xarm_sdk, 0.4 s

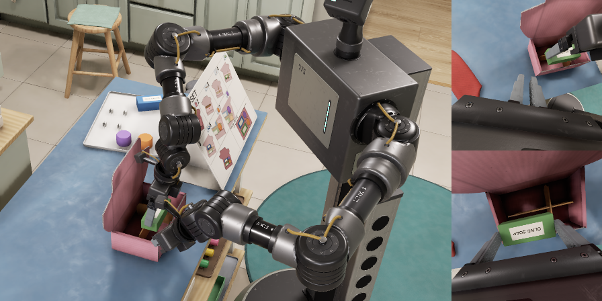R 552 -56 122, 15 -13 -98, -67 -75 0, 106. L 604 104 177, 25 -59 -77, -92 -40 0, 13. Base. Camera 1001 1154 1365, -37 -69 -62, -91 42 7
right.set_servo_cartesian([552.4, -56.3, 122.0, -179.9, -11.2, -41.8])
right.set_gripper_position(816)
left.set_servo_cartesian([603.6, 103.5, 176.6, -179.9, -39.9, -66.8])
left.set_gripper_position(99)
base.move(0.0, 0.0, 0.0)

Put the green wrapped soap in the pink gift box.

right.set_servo_cartesian([553.0, -57.2, 95.9, -179.9, -11.2, -41.8])
right.set_gripper_position(779)
left.set_servo_cartesian([603.5, 103.4, 176.6, -179.9, -39.9, -66.8])
